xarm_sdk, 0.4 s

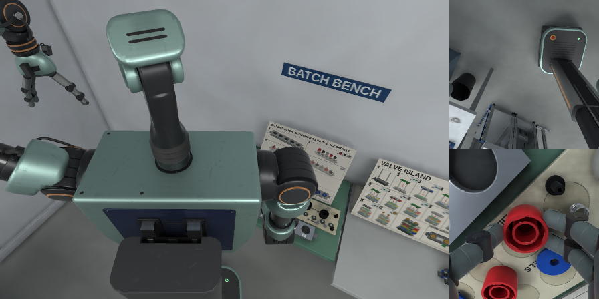R 402 -273 835, 0 1 -100, 93 37 0, 33, tips 0 -25 145, 12 24 146, -12 25 146. L 339 392 1446, 0 0 -100, 0 -100 0, 126, tips 0 75 145, 12 -74 147, -12 -74 147. Base. Camera -235 -92 1882, 66 0 -75, 0 -100 1
right.set_servo_cartesian([401.9, -272.5, 834.7, 179.9, -0.3, 111.4])
right.set_gripper_position(220)
right.move_thumb(0.0, -25.3, 145.1)
right.move_index(11.5, 24.1, 146.4)
right.move_middle(-11.5, 24.7, 146.2)
left.set_servo_cartesian([338.7, 392.4, 1445.8, 179.9, 0.1, 0.0])
left.set_gripper_position(850)
left.move_thumb(0.0, 75.2, 145.4)
left.move_index(11.5, -74.1, 146.5)
left.move_middle(-11.5, -74.1, 146.5)
base.move(0.0, 0.0, 0.0)

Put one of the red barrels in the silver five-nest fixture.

right.set_servo_cartesian([402.1, -272.7, 848.7, 179.9, -0.3, 111.4])
right.set_gripper_position(111)
right.move_thumb(0.0, -12.4, 141.1)
right.move_index(11.5, 14.2, 143.7)
right.move_middle(-11.5, 14.5, 143.2)
left.set_servo_cartesian([338.8, 392.3, 1445.9, 179.9, 0.1, 0.0])
base.move(0.0, 0.1, 0.0)
